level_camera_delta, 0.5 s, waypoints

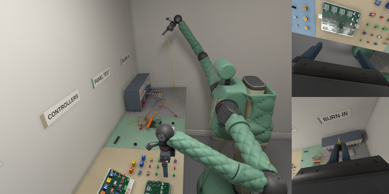R 172 208 2143, -75 64 16, 21 0 98, 11. L 40 732 747, 0 100 0, 20 0 98, 110. Base. Camera 987, -4 40 91, 100 10 0

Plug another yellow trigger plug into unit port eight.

R536501569500500500489 L500500501 B500500500
